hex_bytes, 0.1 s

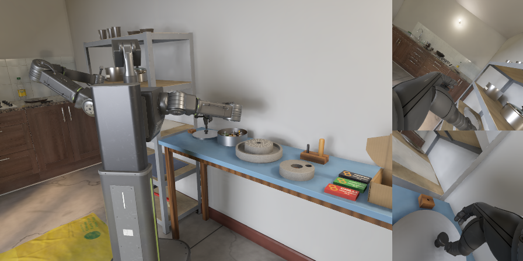R 46 481 1753, 1 95 31, 0 -31 95, 46, tips 12 10 105, 20 69 106, 5 69 105, -9 34 56, -18 33 50. L -625 133 1721, 21 15 97, 97 6 -22, 81, tips 13 10 103, 18 -89 104, 3 -89 105, -11 -90 102, -24 -88 86. Base. Camera 556, -1 28 96, 100 5 0

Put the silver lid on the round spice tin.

8037FB80A8008008006FC800800800800800800800800800800800800800800800800800800800800800000800800800800800800800800800800800800800800800800800800
